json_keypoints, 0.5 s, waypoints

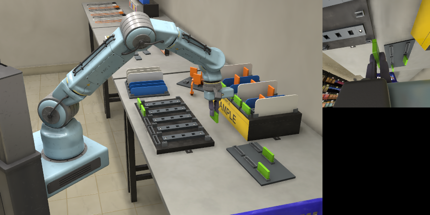R 483 -366 124, -9 -16 -98, 87 -50 0, 7. Base. Camera -619 -1114 765, 67 61 -42, 67 -74 -1
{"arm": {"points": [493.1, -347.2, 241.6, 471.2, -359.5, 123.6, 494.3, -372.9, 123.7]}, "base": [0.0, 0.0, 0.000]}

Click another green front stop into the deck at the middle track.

{"arm": {"points": [436.3, -168.4, 221.4, 416.7, -180.5, 103.2, 433.7, -191.1, 103.1]}}
